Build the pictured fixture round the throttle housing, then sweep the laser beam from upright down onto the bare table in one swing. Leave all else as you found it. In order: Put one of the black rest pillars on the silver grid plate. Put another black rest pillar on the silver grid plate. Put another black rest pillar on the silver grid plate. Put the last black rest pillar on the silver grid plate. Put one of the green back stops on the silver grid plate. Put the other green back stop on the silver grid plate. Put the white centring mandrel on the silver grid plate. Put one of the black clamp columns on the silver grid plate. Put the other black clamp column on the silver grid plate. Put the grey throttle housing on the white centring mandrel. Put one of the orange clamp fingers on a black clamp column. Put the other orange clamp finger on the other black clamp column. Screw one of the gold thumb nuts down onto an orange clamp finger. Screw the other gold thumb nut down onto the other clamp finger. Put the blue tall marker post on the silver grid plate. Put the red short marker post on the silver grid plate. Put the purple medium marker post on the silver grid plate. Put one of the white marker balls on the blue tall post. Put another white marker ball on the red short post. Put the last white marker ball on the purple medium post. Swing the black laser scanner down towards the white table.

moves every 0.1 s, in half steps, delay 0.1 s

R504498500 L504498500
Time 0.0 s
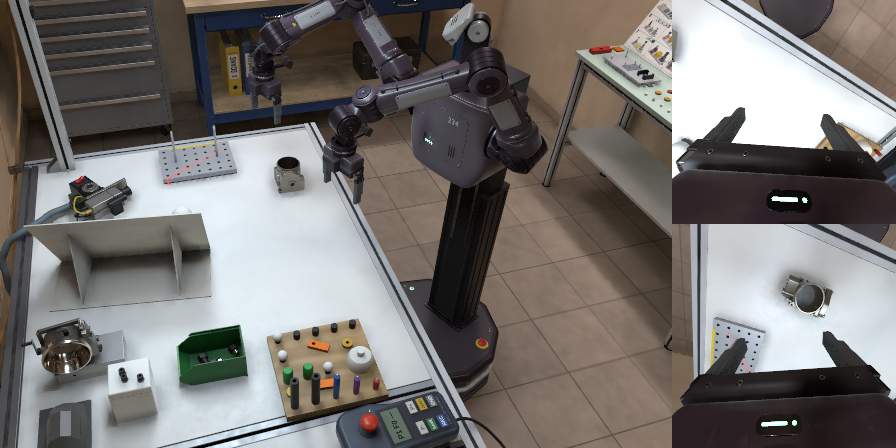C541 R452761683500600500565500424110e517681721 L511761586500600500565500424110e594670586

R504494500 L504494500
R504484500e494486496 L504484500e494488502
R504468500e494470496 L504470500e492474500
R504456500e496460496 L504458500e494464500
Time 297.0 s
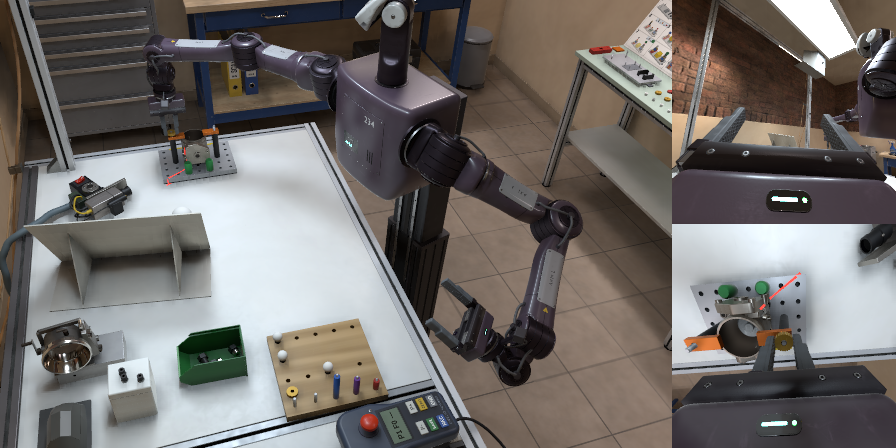C541 R372786690500600500404500473025e443705676 L559739469424443531537500593110e633730523

hold
hold
hold
R502498498500498500500
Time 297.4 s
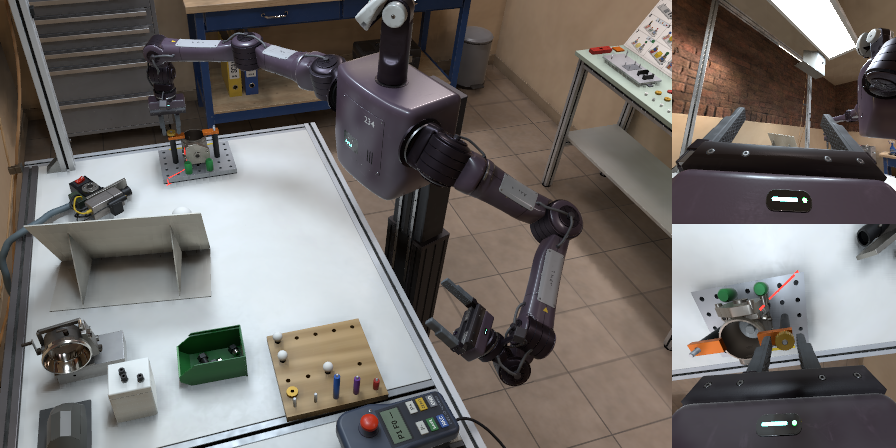C541 R372786690500600500403500477035e443705677 L559739469424443531537500593110e633731523

R502498498500484500500
R502498498500464500500
R502498498500436502500
R502498500500412502500
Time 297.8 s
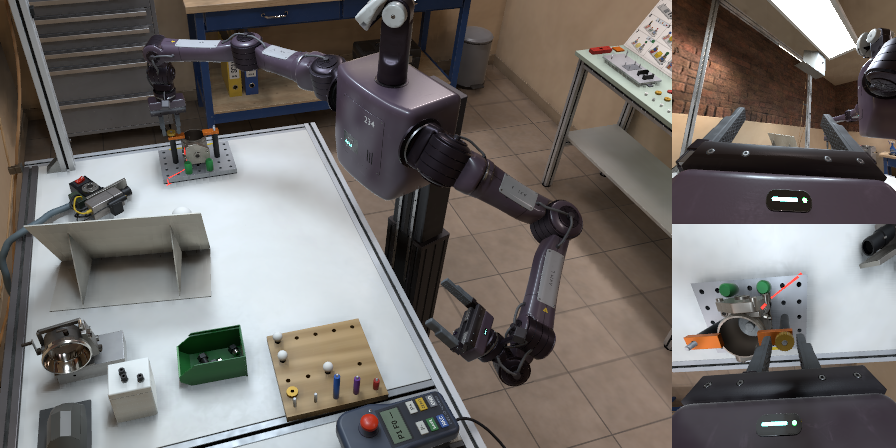C541 R372786690500600500407500464035e442705676 L559739469424443531537500593110e633731523

R504498502500400500500
R504496500500398500500
R502496498500398500500
R502498500500398500500
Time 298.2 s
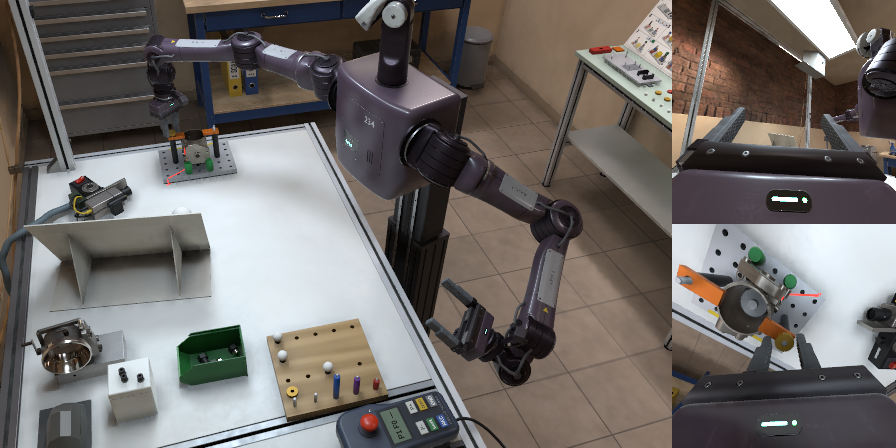C541 R372786690500600500454500411035e443704677 L559739469424443531537500593110e633731523

R502498500500398500500
R504498500500398500500e498490500
R504498500500398500500
R502498500500398500500
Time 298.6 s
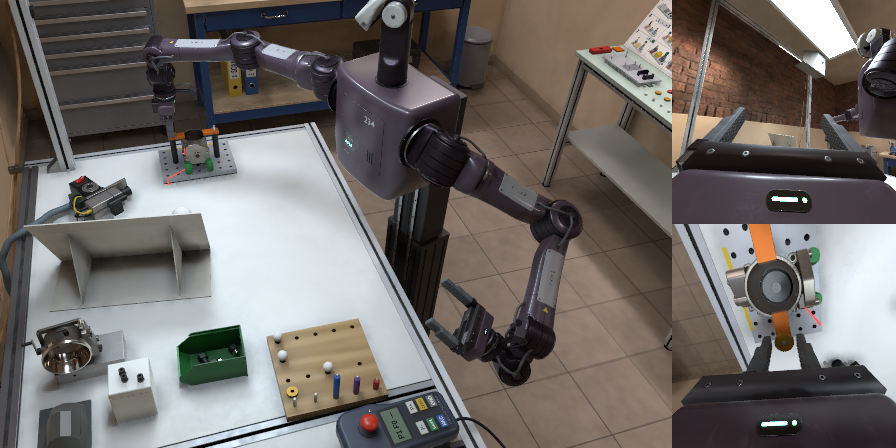C541 R372786690500600500529500404035e443703677 L559739469424443531537500593110e633731523

R502498500500398500500
R502498498500398500500
R504498498500398502500
R504498500500396502500
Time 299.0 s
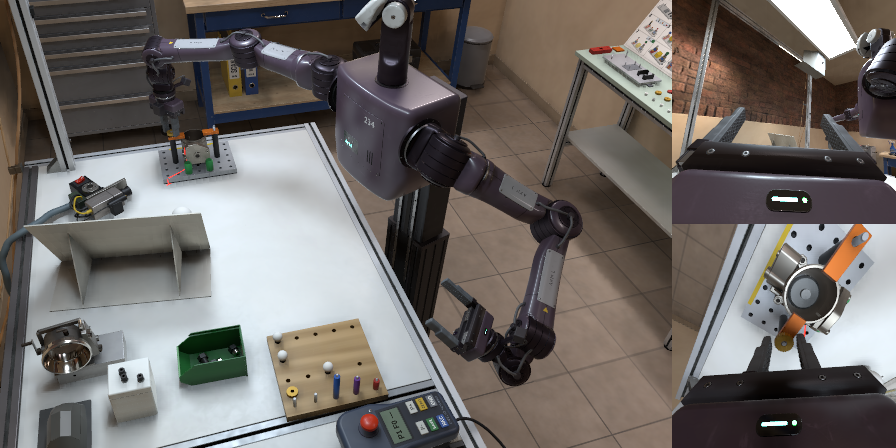C541 R372786690501600500588499452035e442702676 L559739469424443531537500593110e633731523

R504498502500398500500
R502498500500398500500
R500498498500398500500
R502498500500398500500
